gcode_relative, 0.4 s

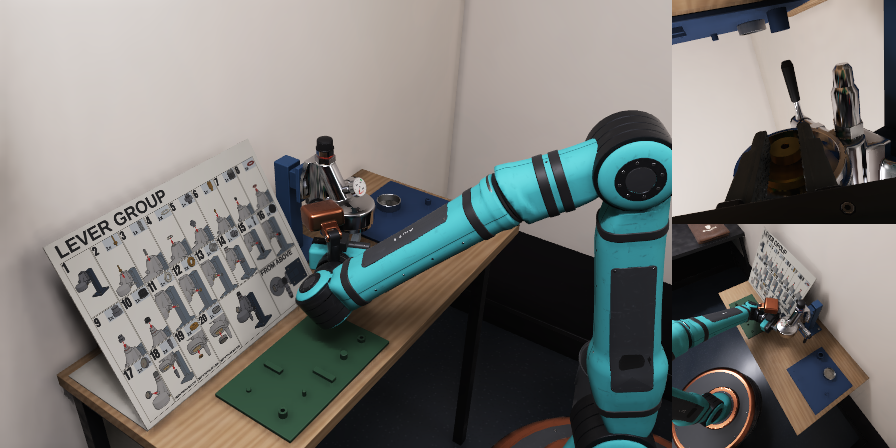R 577 258 128, 71 -71 4, 71 71 0, 25. Base. Camera -399 919 906, 70 -45 -55, -55 -84 -1

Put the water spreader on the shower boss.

G91 G1 X-0.4 Y-0.5 Z0.1 A0.0 B0.2 C13.3 S0.0
